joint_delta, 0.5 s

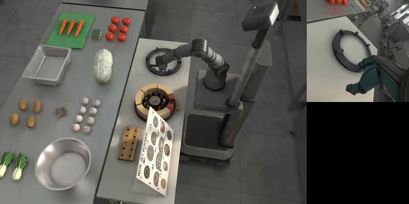R joints -36 31 -38 117 -14 45 110, 418 -67 92, 0 14 -99, -15 -98 -14, 48, tips 13 9 104, 18 70 106, 3 69 105. Torso joints 574. Base. Camera 256 1158 1560, 10 -55 -83, -99 -17 -1

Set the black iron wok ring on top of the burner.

R618580526484492349380501t500500500i500500500m500500500 B500500500
